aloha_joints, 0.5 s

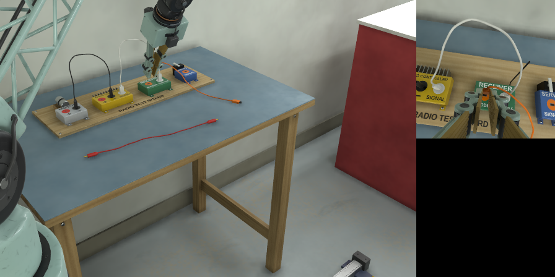R joints -34 56 82 44 33 -92, 789 669 98, 1 46 -89, 100 0 1, 13. Torso joints 222. Camera -51 -632 783, 55 65 -53, 77 -64 0
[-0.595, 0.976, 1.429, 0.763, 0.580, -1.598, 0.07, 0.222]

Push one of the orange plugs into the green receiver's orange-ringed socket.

[-0.595, 0.999, 1.426, 0.783, 0.567, -1.621, 0.00, 0.222]
